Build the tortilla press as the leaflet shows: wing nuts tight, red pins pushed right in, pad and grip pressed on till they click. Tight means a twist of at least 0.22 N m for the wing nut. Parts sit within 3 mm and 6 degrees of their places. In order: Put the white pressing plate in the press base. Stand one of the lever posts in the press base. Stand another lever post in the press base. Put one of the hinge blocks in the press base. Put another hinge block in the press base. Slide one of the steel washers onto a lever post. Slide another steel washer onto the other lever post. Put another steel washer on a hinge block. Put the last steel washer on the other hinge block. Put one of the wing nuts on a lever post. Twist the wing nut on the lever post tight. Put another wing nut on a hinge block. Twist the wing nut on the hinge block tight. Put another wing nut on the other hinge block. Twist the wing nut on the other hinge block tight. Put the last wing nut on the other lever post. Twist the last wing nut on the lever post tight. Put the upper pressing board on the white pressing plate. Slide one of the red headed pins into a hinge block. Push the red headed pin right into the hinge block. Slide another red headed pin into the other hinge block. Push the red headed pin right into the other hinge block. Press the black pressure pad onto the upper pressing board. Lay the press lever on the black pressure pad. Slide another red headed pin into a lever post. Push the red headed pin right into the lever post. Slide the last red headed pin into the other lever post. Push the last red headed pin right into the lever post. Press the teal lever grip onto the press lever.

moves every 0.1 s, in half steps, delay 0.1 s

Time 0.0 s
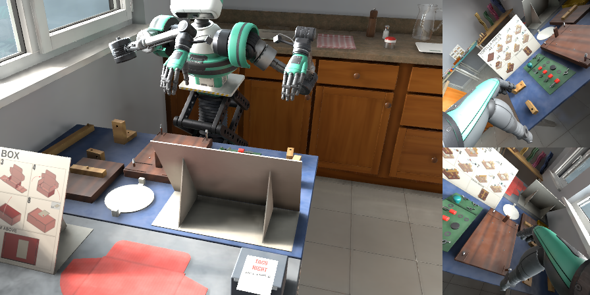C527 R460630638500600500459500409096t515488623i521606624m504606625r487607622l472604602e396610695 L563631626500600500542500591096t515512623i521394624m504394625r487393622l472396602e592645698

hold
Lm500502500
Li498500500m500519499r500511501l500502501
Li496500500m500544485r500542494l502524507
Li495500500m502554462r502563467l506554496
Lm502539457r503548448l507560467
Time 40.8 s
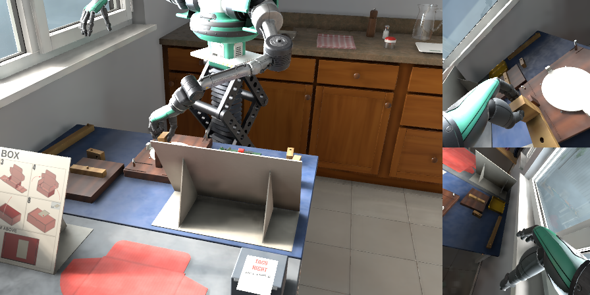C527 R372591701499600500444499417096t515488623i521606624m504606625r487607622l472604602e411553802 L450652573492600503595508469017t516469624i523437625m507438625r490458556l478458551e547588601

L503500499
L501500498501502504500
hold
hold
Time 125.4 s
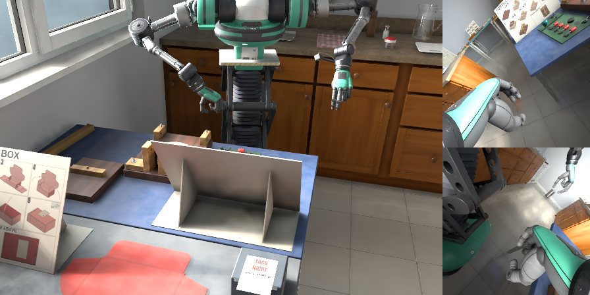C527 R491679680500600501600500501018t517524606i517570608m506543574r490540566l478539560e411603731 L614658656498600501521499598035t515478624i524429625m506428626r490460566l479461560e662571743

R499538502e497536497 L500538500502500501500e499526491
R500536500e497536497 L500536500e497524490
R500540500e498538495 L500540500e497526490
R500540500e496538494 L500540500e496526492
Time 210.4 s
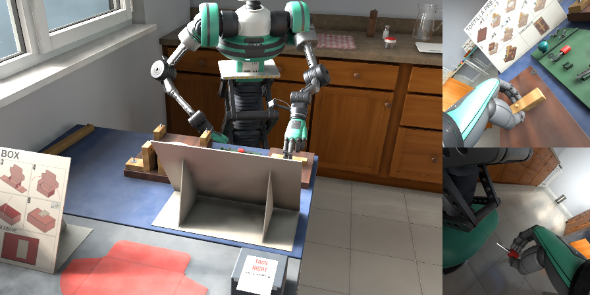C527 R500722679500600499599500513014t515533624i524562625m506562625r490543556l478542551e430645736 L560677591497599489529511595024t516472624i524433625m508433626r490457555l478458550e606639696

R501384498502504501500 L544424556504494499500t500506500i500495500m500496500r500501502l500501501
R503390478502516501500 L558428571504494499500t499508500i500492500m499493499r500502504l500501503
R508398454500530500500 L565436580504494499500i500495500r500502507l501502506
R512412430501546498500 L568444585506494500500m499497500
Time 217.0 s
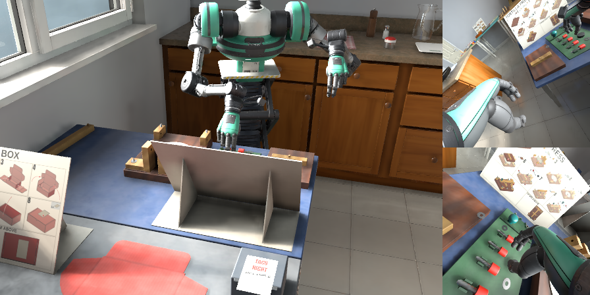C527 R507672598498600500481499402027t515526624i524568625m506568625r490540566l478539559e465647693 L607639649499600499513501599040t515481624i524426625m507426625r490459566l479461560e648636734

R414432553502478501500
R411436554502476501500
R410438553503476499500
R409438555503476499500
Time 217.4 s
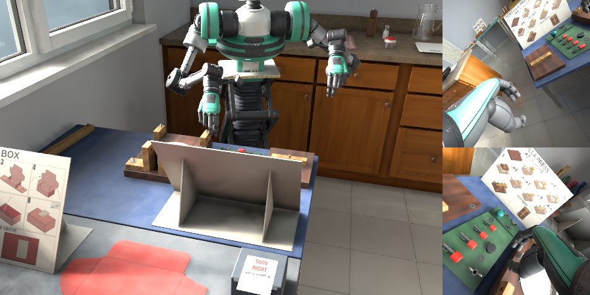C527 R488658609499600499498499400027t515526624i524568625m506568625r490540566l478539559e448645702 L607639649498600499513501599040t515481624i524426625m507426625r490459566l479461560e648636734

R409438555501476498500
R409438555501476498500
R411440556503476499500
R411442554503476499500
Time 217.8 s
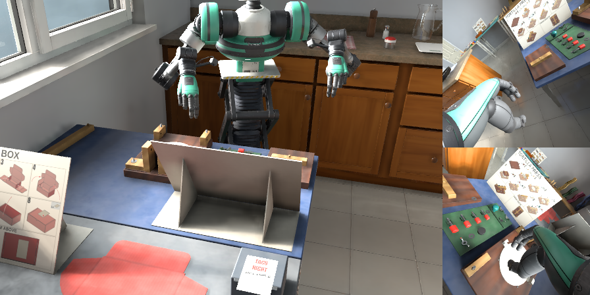C527 R469645621500600499515499401027t515526624i524568625m506568625r490540566l478539559e433640712 L607639649498600499513501599040t515481624i524426625m507426625r490459566l479461560e648636734

R422454547503478499500
R438474538502484501500
R460492524500490500500
R479502512500494500500
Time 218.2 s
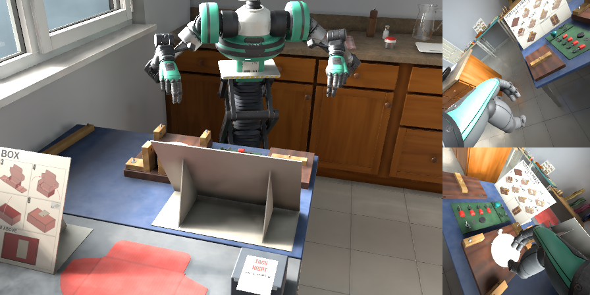C527 R454638630500600499528499404027t515526624i524568625m506568625r490540566l478539559e428638719 L607639649499600499513501599040t515481624i524426625m507426625r490459566l479461560e648636734

R492506504
hold
hold
hold
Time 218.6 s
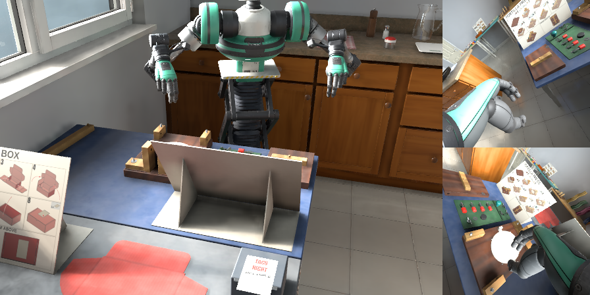C527 R452638631500600499530499405027t515526624i524568625m506568625r490540566l478539559e428638720 L607639649499600499513501599040t515481624i524426625m507426625r490459566l479461560e648636734

hold
Lt500503501i499495501m499504498
R500500500 Lt500513502i497485502m498517487
Lt500523501i495478501m499529467
Lt500526498i494478498m500523459
Lt500518497i494485496m501510467
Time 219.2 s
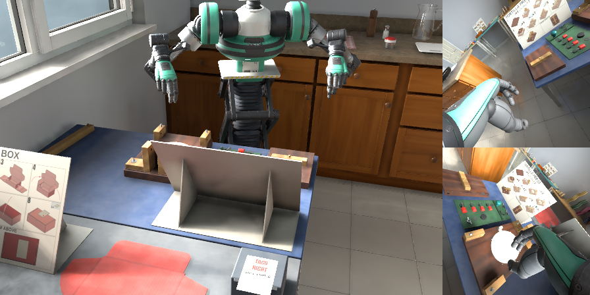C527 R452638631500600499530499405027t515526624i524568625m506568625r490540566l478539559e428638720 L607639649499600499513501599056t515499626i520405627m505452600r490459566l479461560e648636734

Lm501503486
Lm501501494
Li500497499m500500497
hold
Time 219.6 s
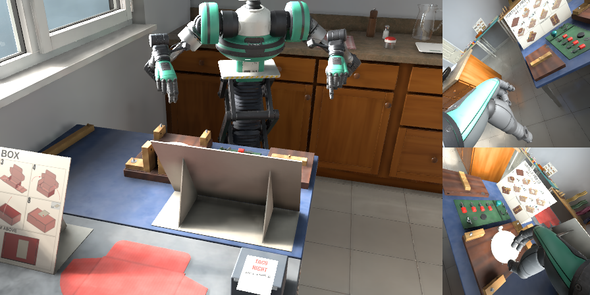C527 R452638631500600499530499405027t515526624i524568625m506568625r490540566l478539559e428638720 L607639649499600499513501599070t515512623i515397625m506457576r490459566l479461560e648636734

B502499498
B507495493
B514490486
B520485478
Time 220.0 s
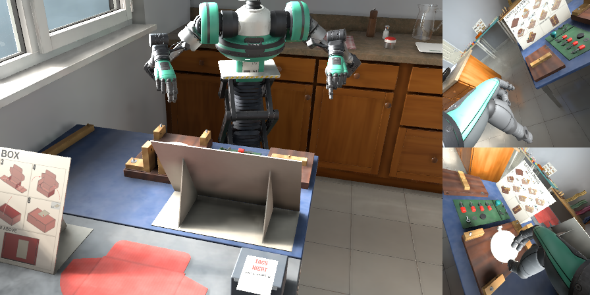C527 R450638631500600499529499404027t515526624i524568625m506568625r490540566l478539559e425638719 L605639647498600499514501599072t515512623i515394624m506457575r490459566l479461560e646636728

B526481472
B531477467
B535474462
B537472459
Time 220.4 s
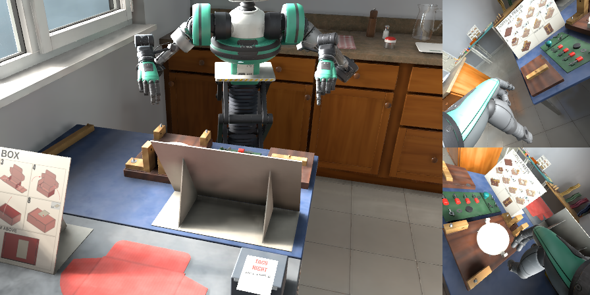C527 R431638626500600499520499402027t515526624i524568625m506568625r490540566l478539559e413638717 L586639628498600499523501597072t515512623i515394624m506457575r490459566l479461560e634636704

B539471457
B540470457
B540471458
B537472460
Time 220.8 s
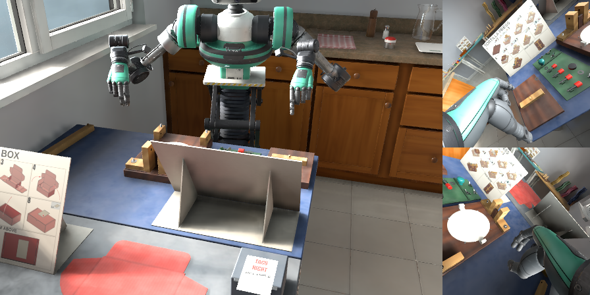C527 R404638622500600499508499400027t515526624i524568625m506568625r490540566l478539559e398638715 L558639605498600500535501594072t515512623i515394624m506457575r490459566l479461560e615636674

B534475463
B530478468
R503496503500500500500 B524482474
B518487480
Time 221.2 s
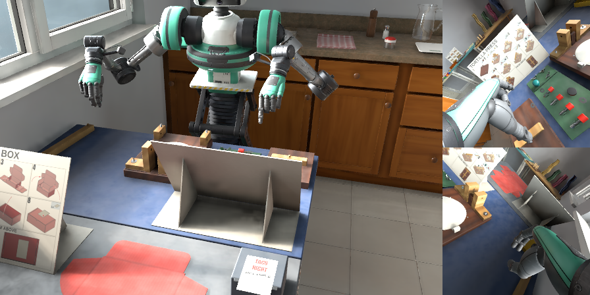C527 R381639622500600500497500400027t515526624i524568625m506568625r490540566l478539559e386638715 L532639588499600500545501589072t515512623i515394624m506457575r490459566l479461560e598636653

B512492487
hold
hold
hold
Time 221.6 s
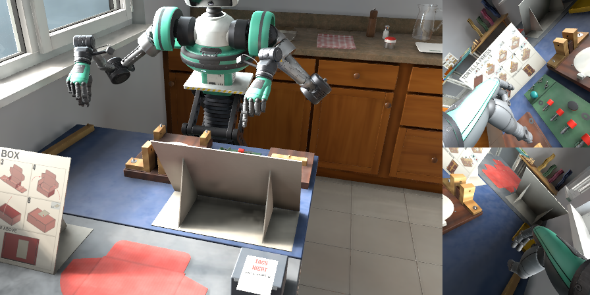C527 R374639622500600500494500400027t515526624i524568625m506568625r490540566l478539559e383638715 L524639584499600500547501588072t515512623i515394624m506457575r490459566l479461560e594636649

hold
hold
R498502499
hold
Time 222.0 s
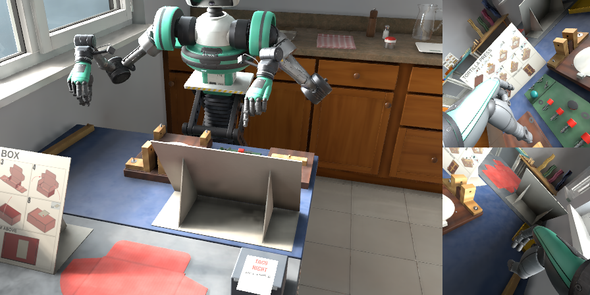C527 R374638623500600500494500400027t515526624i524568625m506568625r490540566l478539559e383638715 L525639584498600500547501588072t515512623i515394624m506457575r490459566l479461560e594636649

hold
L504506499500498500500t500493502i500503501
L506516496t500487502i500508502
L509524493500496500500t500485500i500511501
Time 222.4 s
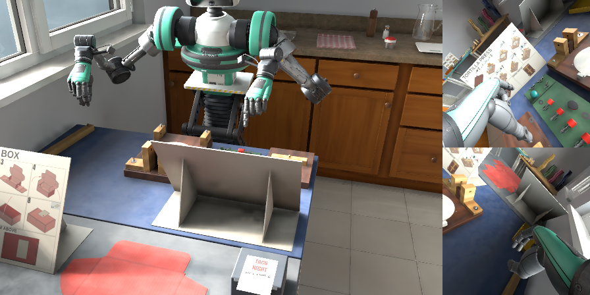C527 R375638623500600500494500400027t515526624i524568625m506568625r490540566l478539559e383638715 L526640584498600500547501588067t515508624i515396624m506457575r490459566l479461560e595637650

L513532492500494500500t500489497i500512499
L518540489500492500500t500492492i500511493
L519546488500490500500t501490485i500512485
L520550486500490500500t501491486i501512485
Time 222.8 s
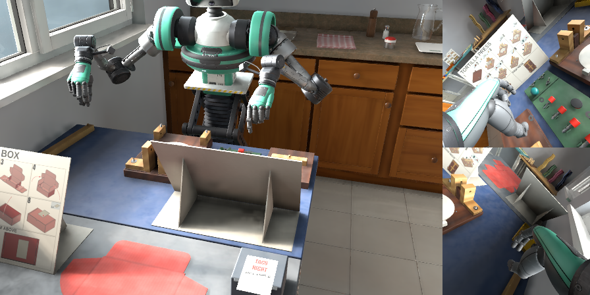C527 R375638623500600500494500400027t515526624i524568625m506568625r490540566l478539559e383638715 L529647582498600500542501591041t515492619i515414621m506457575r490459566l479461560e596638655

L520552486500490500500t501490490i501510490
L522554486500490500500t501489496i501510497
L521554488498490499500t501491498i501506499
L518554489498490499500t500497500i500505500
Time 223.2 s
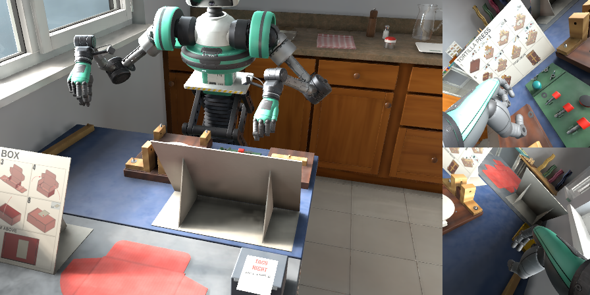C527 R375638623500600500494500400027t515526624i524568625m506568625r490540566l478539559e383638715 L533659579498600500535500594021t517478607i517429608m506457575r490459566l479461560e597641660

L517554489500492500500i500503500
L514554490500494500500t500501500i500502500
L511550493500494500500t500498500
L508544494t500498499i500503499m500500499
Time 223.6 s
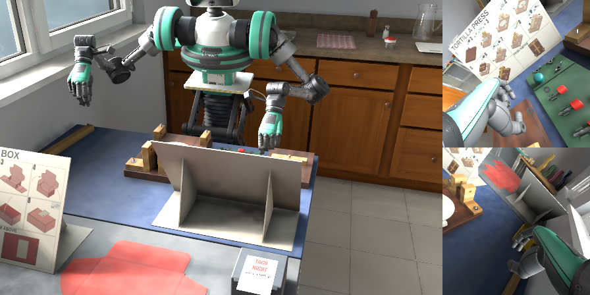C527 R375638623500600500494500400027t515526624i524568625m506568625r490540566l478539559e383638715 L536671577498600500530500595017t517476607i517432608m506457574r490459566l479461560e596643664

L506536496t500499500i500500499m501500500
L503528499498498499500t500499500i500499500
L502520501
L500512500m499500500
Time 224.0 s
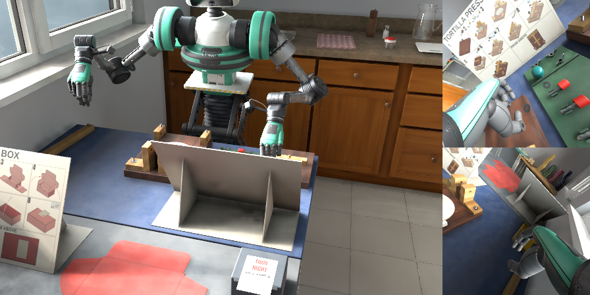C527 R375638623500600500494500400027t515526624i524568625m506568625r490540566l478539559e383638715 L537678576498600500528501596015t517474606i517432607m507457574r490459566l479461560e596645666

L500508500
L500506500
L500504500
hold
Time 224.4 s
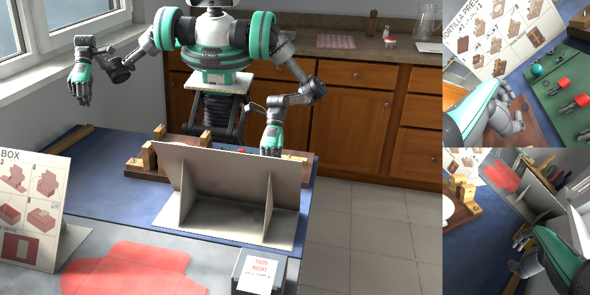C527 R375638623500600500494500400027t515526624i524568625m506568625r490540566l478539559e383638715 L537680576498600500528501596015t517474606i517432608m506457574r490459566l479461560e595645667

hold
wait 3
L497506501
L495520502503500499500
L493530502
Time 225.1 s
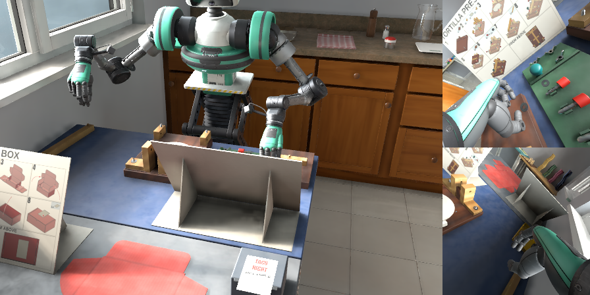C527 R375638623500600500494500400027t515526624i524568625m506568625r490540566l478539559e383638715 L537682576498600500528500596015t517474606i517432608m506457574r490459566l479461560e595646667

L496530501500502500500
L499526502
L502518501500500500500
L500512500
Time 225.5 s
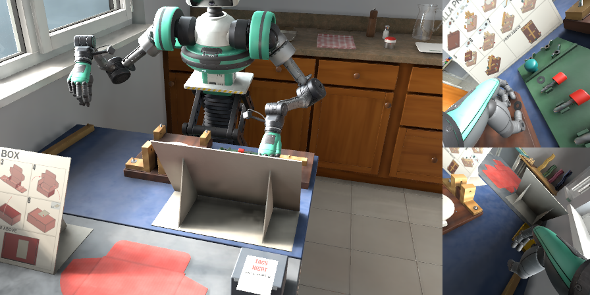C527 R375638623500600500494500400027t515526624i524568625m506568625r490540566l478539559e383638715 L536687576499600500529500596015t517474606i517432607m506457574r490459566l479461560e594647668

L500506500
L499506502
L499504502t501500500
hold
L499502502
Lt500495500i500504501
Lt500495500
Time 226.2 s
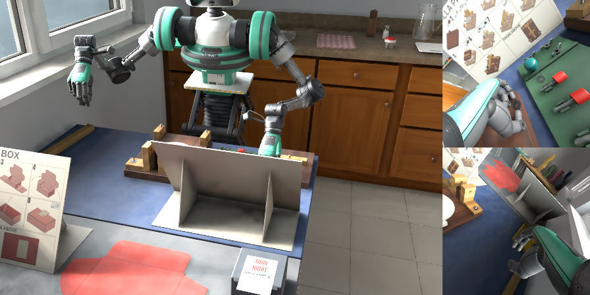C527 R375638623500600500494500400027t515526624i524568625m506568625r490540566l478539559e383638715 L536687576498600500528500596013t517473606i517433607m506457574r490459566l479461560e594647668

Li500504501
Li500505500
Lt500499500
Lt500498500i500505500
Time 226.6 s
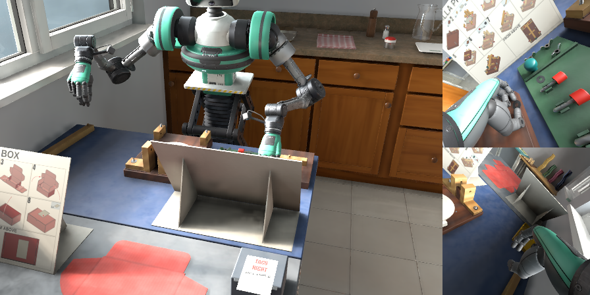C527 R375638623500600500494500400027t515526624i524568625m506568625r490540566l478539559e383638715 L536687576498600500528500596007t517469606i518437607m506457574r490459566l479461560e594647668

Lt500501500i500501500
Lt501498498i501503498m500500498r500500498l500499498
Lm501500497r500500497l501500497
Lt500496498i500504499m501500497r500500497l501500497
Lt500497499m500500497r500500497l501500497
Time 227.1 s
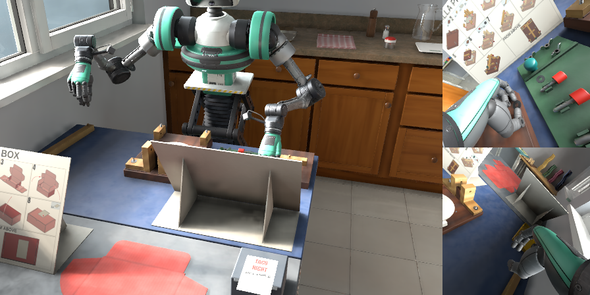C527 R375638623500600500494500400027t515526624i524568625m506568625r490540566l478539559e383638715 L536688576498600500528500596007t518469606i518438607m507457571r490460563l479461557e594647668

Lm500500497r500500497
Lm500500497r500500497l500500498
L500498500
L500494500m500500497r500499498l500499498
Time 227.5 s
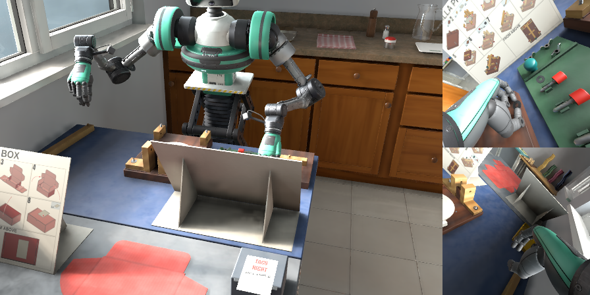C527 R375638623500600500494500400027t515526624i524568625m506568625r490540566l478539559e383638715 L536687576498600500528500596007t518469606i518438608m507457568r490460560l479461554e594647668

L498484499
L494470500
L473456497497500501500t500498499i501503499m500499499r499499499l500499500
L441444494493500502500m500499501r499499500l500499501
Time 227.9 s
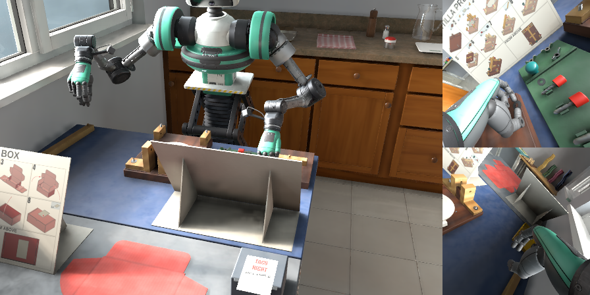C527 R375638623500600500494500400027t515526624i524568625m506568625r490540566l478539559e383638715 L534682576498600500528501596007t518469606i518438608m507457565r490459558l479460553e593647665

L414448491490500503500r500500501l500500501
L398462490490500503500m500500502l500500501
L389474489490500503500i500502499r500500501
L386478488489500502500
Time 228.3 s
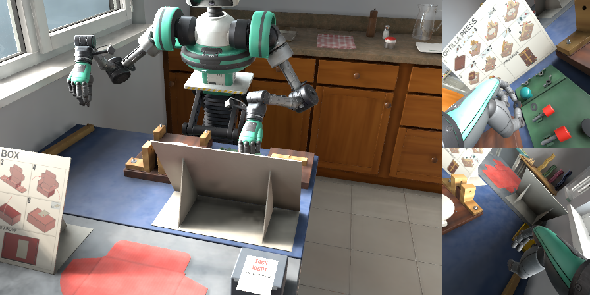C527 R375638623500600500494500400027t515526624i524568625m506568625r490540566l478539559e383638715 L513673574496600493528508596007t518469607i518438608m507456567r490458559l478459554e581652656

L385480490488500504500
L387480490488500504500
L387480490488500504500
L387482490488500504500i500503499l501500501
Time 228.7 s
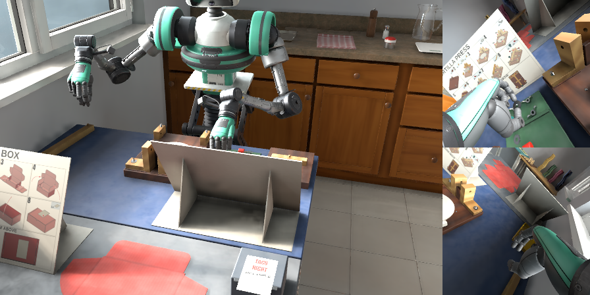C527 R375638623500600500494500400027t515526624i524568625m506568625r490540566l478539559e383638715 L488668571494599485528516595007t518469606i518438608m507456567r490458560l478459554e562655649

L389492491488500504500t500497498i500504498l501500500
L393504491488500504500i501505498m500500499r500500499e431494480
L414518491490500503500t500496498l500500499e457488477
L449532495493500502500m500500498r500500498l500500499e482490485
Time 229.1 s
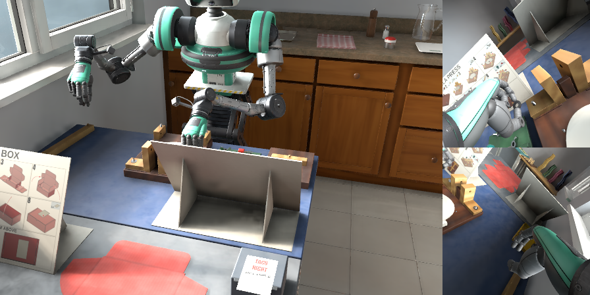C527 R374638623500600500494500400027t515526624i524568625m506568625r490540566l478539559e383638715 L466668569492597477527524593007t518469606i518438608m507456566r490458559l479459554e547654643

L477534498l500500499e496500499
L494524500r500499499
L500514500499500502500
hold
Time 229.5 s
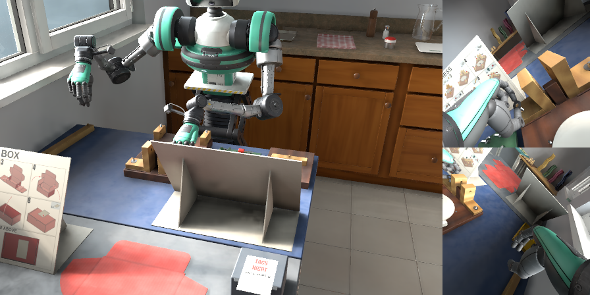C527 R375638623500600500494500400027t515526624i524568625m506568625r490540566l478539559e383638715 L462674568491597476527526593007t518469606i518438608m507456565r490458558l478459553e546654643

hold
hold
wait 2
L502502501
L503504503497500501500
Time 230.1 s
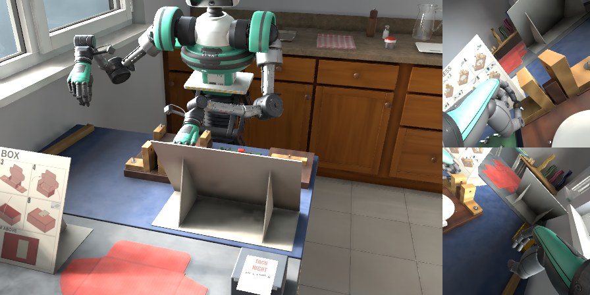C527 R375638623500600500494500400027t515526624i524568625m506568625r490540566l478539559e383638715 L462674568491597476527526593007t518469606i518438608m507456565r490457558l478459553e547654644

L505506504
L503508503
L502508501
L500508500
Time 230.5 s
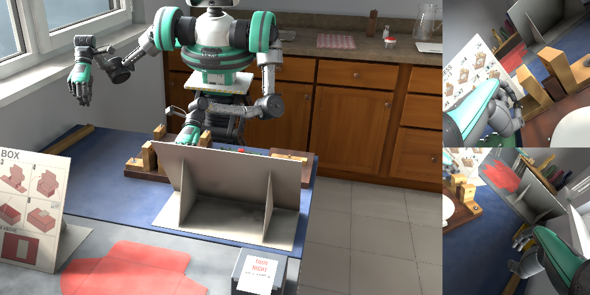C527 R375638623500600500494500400027t515526624i524568625m506568625r490540566l478539559e383638715 L463676569490596475527527592007t518469606i518438608m507456565r490457558l478459553e548654645

L500506500
L499502497
L498500495
L498498495503500499500
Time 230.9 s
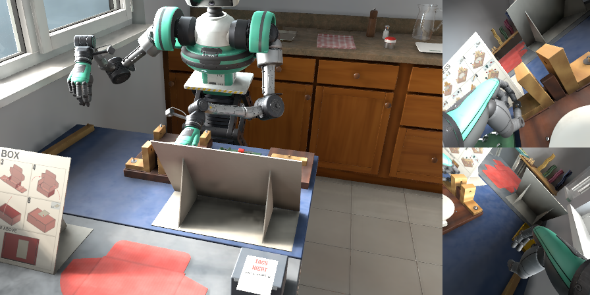C527 R375638623500600500494500400027t515526624i524568625m506568625r490540566l478539559e383638715 L463677568490596475527527592007t518469606i518438608m507456565r490457558l478459553e548654645

L499500497505500498500
L501500498507500498500
L502502501510500497500
L502504501514500496500e495488483
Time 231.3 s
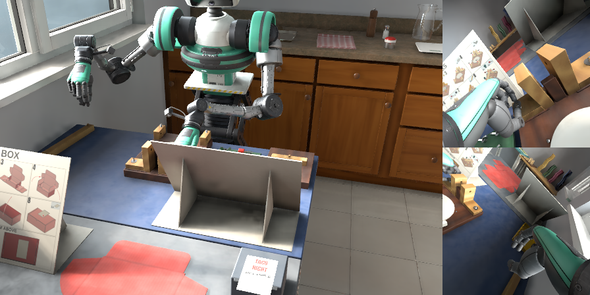C527 R375638623500600500494500400027t515526624i524568625m506568625r490540566l478539559e383638715 L463677568492598480527522594007t518469606i518438608m507456565r490457558l478459553e546654643

L500506500517500495500e496482475
L501508498517500493500
L501508498519500494500e493480477
L501506498518500496500e494478475
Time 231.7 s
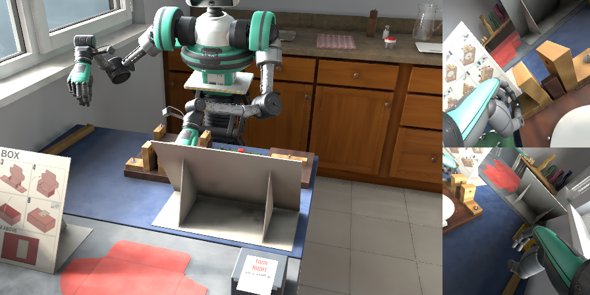C527 R375638623500600500494500400027t515526624i524568625m506568625r490540566l478539559e383638715 L463679568496600493528508596007t518469606i518438608m507456565r490457558l478459553e544650638

L501504498514500496500
hold
L500498500503500499500
hold
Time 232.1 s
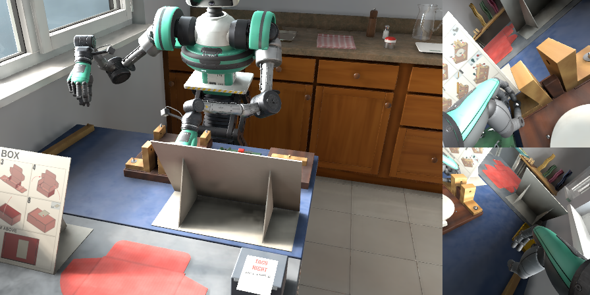C527 R375638623500600500494500400027t515526624i524568625m506568625r490540566l478539559e383638715 L463679568498600499529501596007t518469606i518438608m507456565r490457558l478459553e543648636

hold
Lt500498499i500504498
Lt500499500i500501500
Lt500501500i500499500
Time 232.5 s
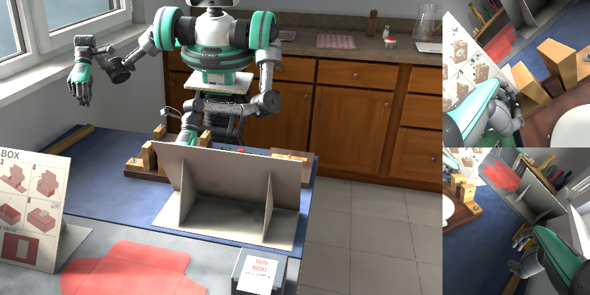C527 R375638623500600500494500400027t515526624i524568625m506568625r490540566l478539559e383638715 L463679568498600499529501596007t518469606i518438608m507456565r490457558l478459553e543647636

Lt500502500i500498500
Lt500503500i500497500
Lt500505500i500495499m500500504r500500502l500501502
Li499496499m500500506r500499504l501502503
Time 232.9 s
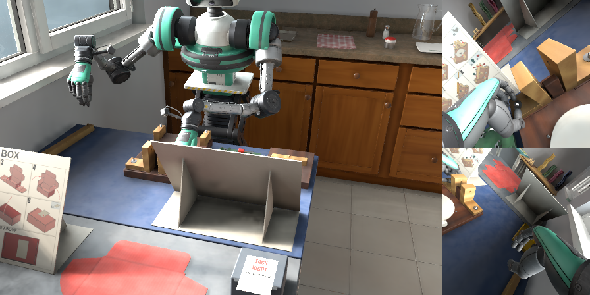C527 R375638623500600500494500400027t515526624i524568625m506568625r490540566l478539559e383638715 L463679568498600499529501596012t518472606i518434608m507456566r490458559l478460553e543648636

Lm500500506r500502506l501502503
L501492503m500500505l501501503
L504472506500504500500r500500502l500500502
L516458516500514500500r500500502e530494492
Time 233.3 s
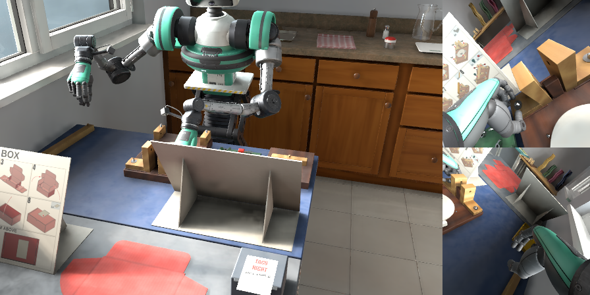C527 R375638623500600500494500400027t515526624i524568625m506568625r490540566l478539559e383638715 L463677569498600499530501595015t518474606i517432607m507456573r490459564l479462557e544647636

L536456536500534500500l500500501
L556468558502552501500l500500501
L572486574502564501500r500501501l500500501
L578500580503572499500m500500501l500499501
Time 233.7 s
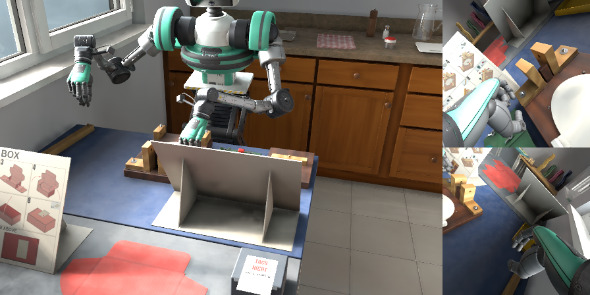C527 R375638623500600500494500400027t515526624i524568625m506568625r490540566l478539559e383638715 L474670580497600499560502580016t518474606i517432607m507456574r490459566l479462559e562647638

L579508584501574498500
L579510584502574501500
L579514584503574499500
L576520579503572499500
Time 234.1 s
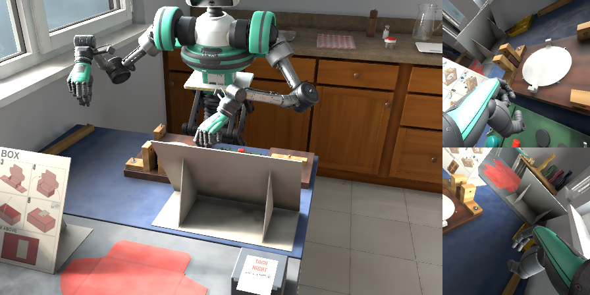C527 R375638623500600500494500400027t515526624i524568625m506568625r490540566l478539559e383638715 L491672598498600499593502538015t518474606i517432607m507456575r490460566l479461559e587641646

L572534574503568499500
L559542561503556499500
L537544538502534501500
L517540519504516501500
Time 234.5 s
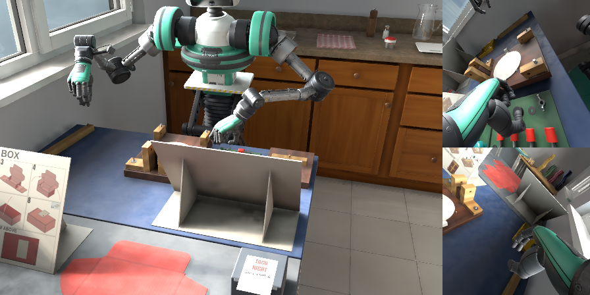C527 R375638623500600500494500400027t515526624i524568625m506568625r490540566l478539559e383638715 L503680610498600499600502499015t518474606i517432607m507456575r490460566l479461559e599634652

L506528508
L501514503503502499500
L502504501
hold
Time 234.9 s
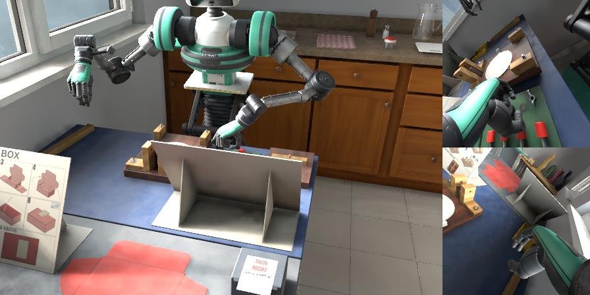C527 R375638623500600500494500400027t515526624i524568625m506568625r490540566l478539559e383638715 L504684611498600501600502497015t518474606i517432607m507456575r490460566l479461559e598635653

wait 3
L500500500500498500500
L500500500500492500500
L500500500499486502500
L500502500497482501500
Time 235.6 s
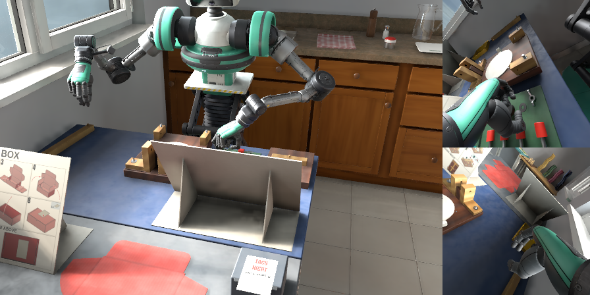C527 R375638623500600500494500400027t515526624i524568625m506568625r490540566l478539559e383638715 L503684611498600501600502501015t518474606i517432607m507456575r490460566l479461559e599634654

L499502502500482500500
L500500500500482500500
L500502500500482500500
L500502500500482500500
